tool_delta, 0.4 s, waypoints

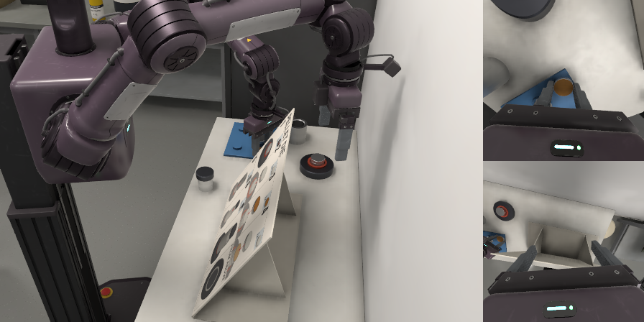R 177 507 749, 0 100 0, 11 0 -99, 110. L 62 807 1118, 0 100 0, -72 0 -69, 38. Base. Camera 830, 0 60 80, 100 0 0

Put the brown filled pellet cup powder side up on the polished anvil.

R500500500500500500500 L535478460500500500496 B500500500
